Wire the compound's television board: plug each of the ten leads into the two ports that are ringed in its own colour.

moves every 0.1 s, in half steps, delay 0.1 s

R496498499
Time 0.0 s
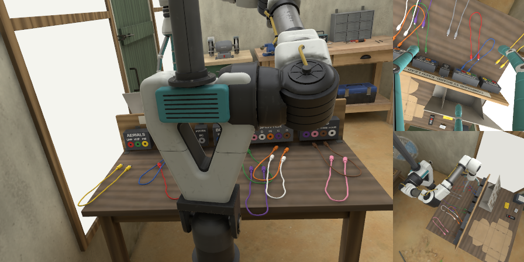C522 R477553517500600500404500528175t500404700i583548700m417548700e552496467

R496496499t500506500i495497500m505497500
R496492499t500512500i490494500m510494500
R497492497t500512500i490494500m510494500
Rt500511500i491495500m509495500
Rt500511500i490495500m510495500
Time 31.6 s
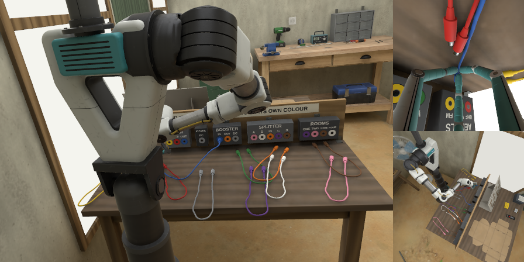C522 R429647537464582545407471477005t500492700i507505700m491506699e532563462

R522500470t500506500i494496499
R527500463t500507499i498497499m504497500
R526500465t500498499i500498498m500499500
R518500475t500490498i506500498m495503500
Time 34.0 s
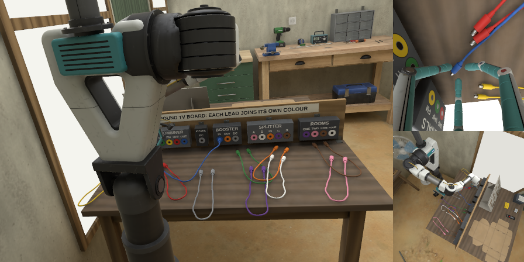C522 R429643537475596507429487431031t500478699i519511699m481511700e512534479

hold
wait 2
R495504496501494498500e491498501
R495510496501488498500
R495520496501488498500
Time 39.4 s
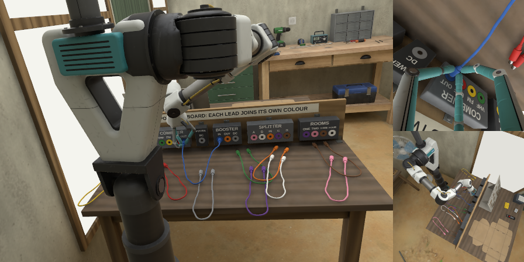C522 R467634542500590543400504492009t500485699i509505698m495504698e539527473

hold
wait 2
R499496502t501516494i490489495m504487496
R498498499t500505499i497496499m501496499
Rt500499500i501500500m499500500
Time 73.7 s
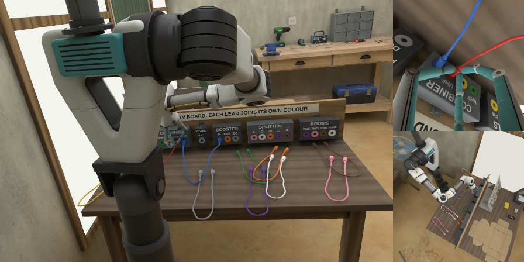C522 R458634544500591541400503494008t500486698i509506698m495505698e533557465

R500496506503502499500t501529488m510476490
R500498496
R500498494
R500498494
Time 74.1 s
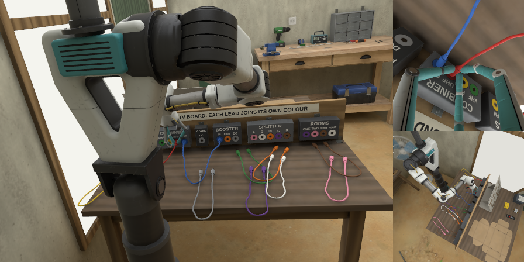C522 R458634544501591541400503495008t500485698i509505698m495505698e533558465

hold
Rt501526490i485478490m508479492
Rt501521493i489483493m504483495
Rt501524491i486481491m507481493
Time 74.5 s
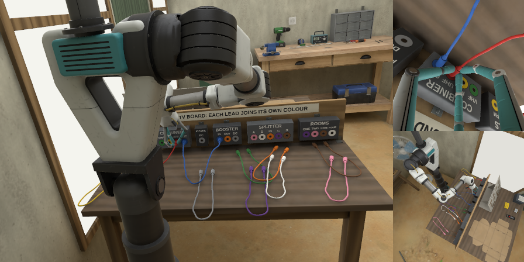C522 R458634544501591542400504495008t500485698i508505698m494505698e533558465

Rt501519493i487487493m507485494
Rt500507498i496495498m502495498
R498496495t500499500i501500500m499500500
R498496495m499500500
R498494493t500498500i502500500m498501500
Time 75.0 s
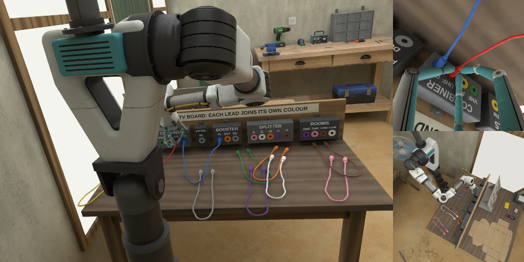C522 R458634544501591542400504495010t500485698i508507698m493505698e534558464

R496486488t500498500i503500500m498501500
R491474479498502499500
R472464462497504503500t500495500i508503500m492504500
R445460446493508506500t500496501i507504501m491504501e482496508
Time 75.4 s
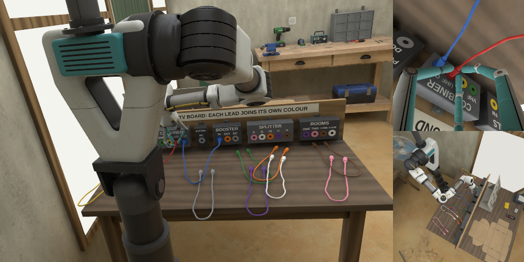C522 R458633542501591542400504495015t500482698i511507698m491506698e534558464

R408470443491512507500i506503501m492504501e451504516
R378480448490514509500i503502501m496502501e418510525
R356490457490516511500
R347494463488518510500m499500500
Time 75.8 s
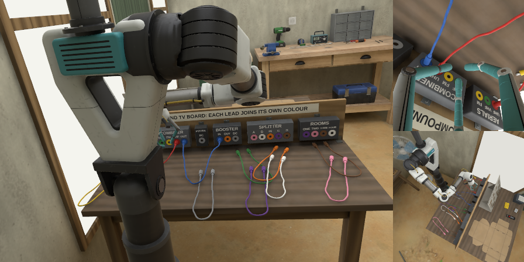C522 R447628534500592538400500500030t500478699i518511699m482511699e529558466

R345496464488518510500m499500500
R344496466488518510500
R347498465489518513500
R349500470489516513500
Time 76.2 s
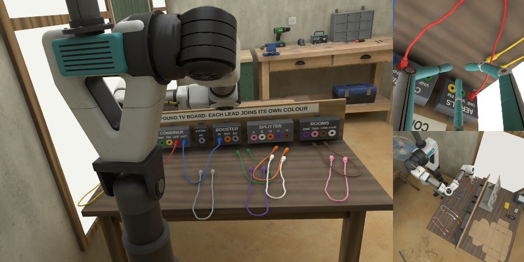C522 R424628528498595532401495510031t500478699i519511699m481511699e509561469

R363508483490516511500
R382518497492514510500
R412522508493512508500
R438522511
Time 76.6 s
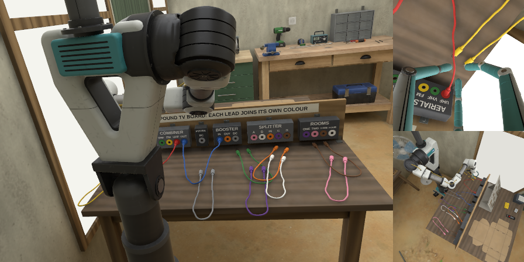C522 R400629525495596526403489520031t500478699i519511699m481511699e486562468

R464512510
R483506506
hold
hold
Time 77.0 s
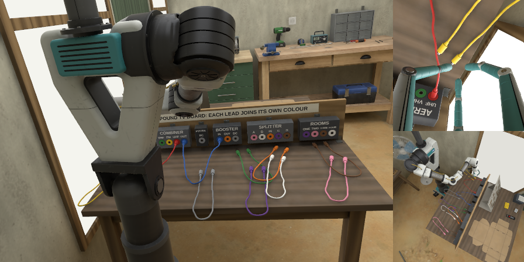C522 R394632527494597524403488523031t500478699i519511699m481511699e481562468

hold
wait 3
R503496499
hold
hold
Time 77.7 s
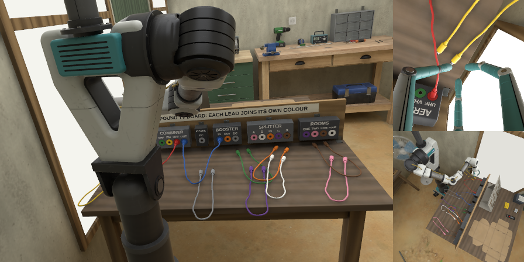C522 R394632527493597525403488523031t500478699i519511699m481511699e481562468

hold
hold
R499516497500504500500
R499536497501506503500e494510493
R497562497e490518486
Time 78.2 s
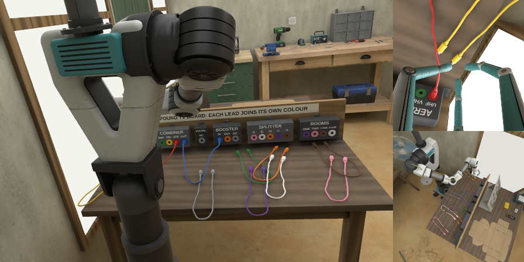C522 R394634527494597525404487524031t500478699i519511699m481511699e480562467

R499576497e487524482
R499574497500502500500e485522482
R501560498t500502500i498499500m502499500
R499538497t500505500i496498500m504498500
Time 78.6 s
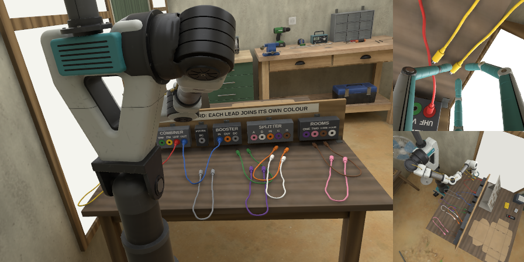C522 R394645527494597525404487526030t500478699i519511699m481511699e478565465

R501520498
R501508498t500505500i496498500m504498500
Rt500504500i496497500m504498500
Rt500504500m504498500
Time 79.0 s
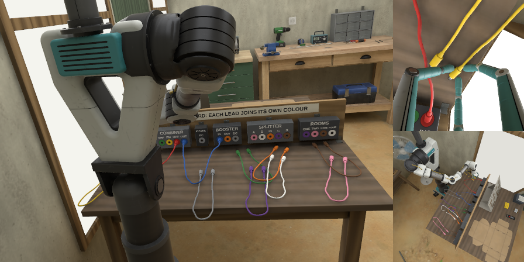C522 R394647527494597525404487526020t500484699i514509699m485509699e478566464

R500504500t500500501i496497500m504497500
Rt500501500i499499500m501499500
Rt500507497i491494496m509494496
Rt500515494i483489492m517489492
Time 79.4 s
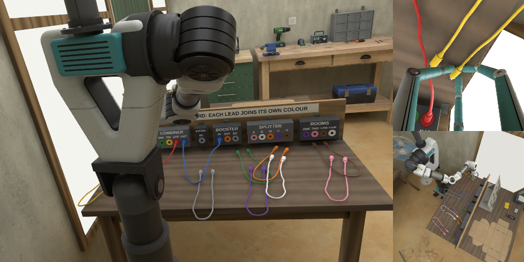C522 R394647527494597525404487525016t500485699i512508700m488508700e478566464

Rt500519492i478486489m522486489
R499500497t500519493i482486491m518486491
R501486498m512486494
R503466499500498500500t500517494i484485492m511485494
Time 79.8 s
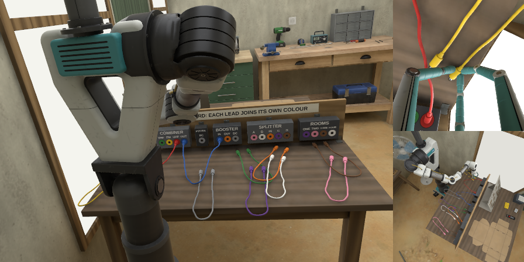C522 R394648527494597525404487526008t500487698i508507698m495507697e478566464

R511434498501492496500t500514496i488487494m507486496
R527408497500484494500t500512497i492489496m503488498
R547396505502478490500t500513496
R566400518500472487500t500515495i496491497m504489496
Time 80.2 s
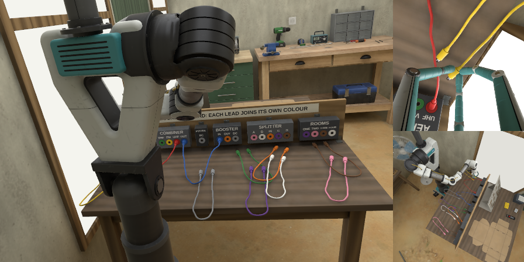C522 R396638527494597525403489521007t500485699i505505697m494505698e481564466

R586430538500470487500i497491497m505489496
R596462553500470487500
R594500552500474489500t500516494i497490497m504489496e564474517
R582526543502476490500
